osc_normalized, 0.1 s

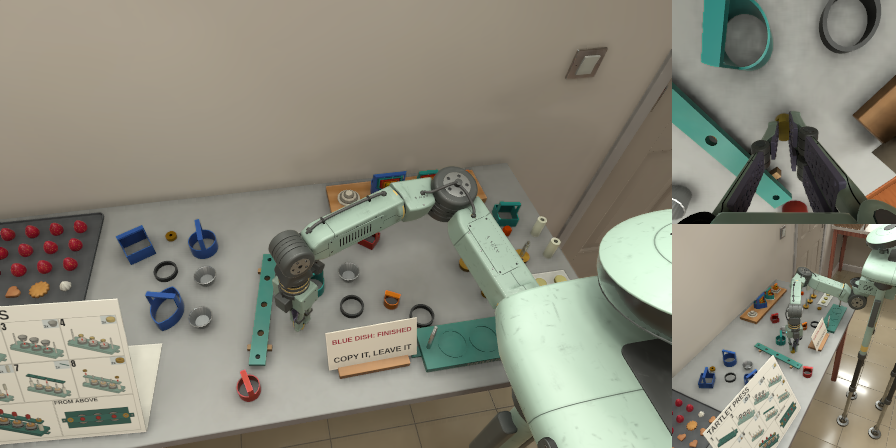R 457 442 36, 0 0 -100, -75 -66 0, 12. Base. Camera -61 455 969, 64 -12 -76, -17 -99 1

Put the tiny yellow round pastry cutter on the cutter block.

[0.000, 0.000, 0.021, 0.000, 0.000, 0.000, 0.84, 0.000, 0.000, 0.000]
